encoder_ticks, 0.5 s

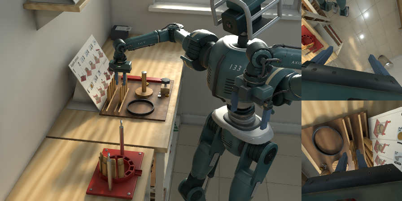R joints 108 116 -114 99 -99 83 -59, 224 -611 143, 0 -1 -100, 70 -71 1, 28. L joints -3 128 30 108 135 -98 33, 334 319 479, 0 0 -100, 0 100 0, 110. Torso joints 457. Base. Camera 1185 964 1158, -51 -69 -52, -81 59 1
3280,3365,746,3176,918,2996,1375,28,2014,3509,2389,3274,3580,932,2420,110,457,0,0,2048

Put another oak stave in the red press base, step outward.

3286,3350,636,3144,906,2878,1377,0,2014,3509,2389,3273,3580,932,2420,110,457,0,0,2048
